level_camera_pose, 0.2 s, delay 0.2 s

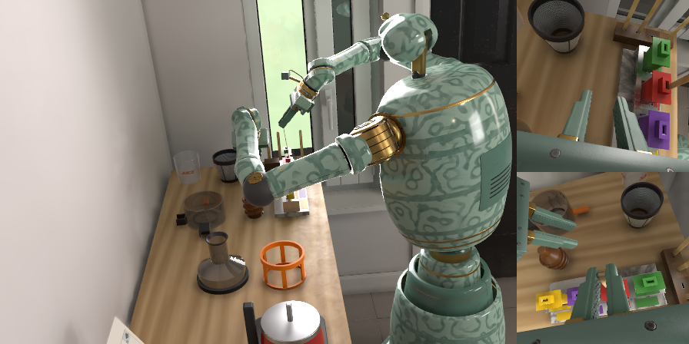R -3 794 1869, -65 76 -1, -1 0 100, 9. L -106 864 1811, 2 79 62, 100 0 -3, 27. Base. Camera 1040, -5 46 89, 99 10 0
R499698717435576499499500600009 L474716703502579562600500497027 B500500500

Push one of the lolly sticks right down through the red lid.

R499698717436577500499499600008 L473716703
